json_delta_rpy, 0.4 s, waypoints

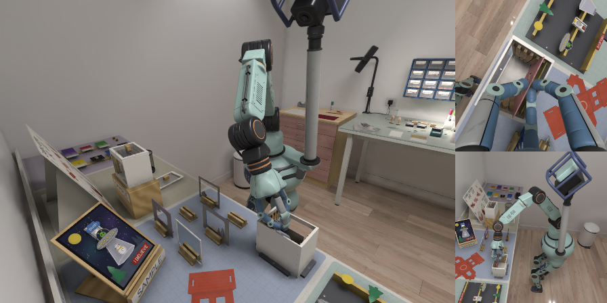R 378 450 123, -9 46 -89, 99 15 -2, 7, tips 0 -14 147, 9 6 146, -9 5 146. Base. Camera 758 742 534, -54 -74 -40, -80 60 -3

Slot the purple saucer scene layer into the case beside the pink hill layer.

{"arm": {"position": {"x": 0.3, "y": -0.3, "z": 3.1}, "grip": 0.08, "thumb": {"thumb_x": 0.0, "thumb_y": -0.1, "thumb_z": -0.1}, "index": {"index_x": 3.5, "index_y": 1.4, "index_z": 0.6}, "middle": {"middle_x": -2.9, "middle_y": 2.0, "middle_z": 0.0}}, "base": {"forward": -0.1, "left": -0.1, "turn_left": 0.0}}
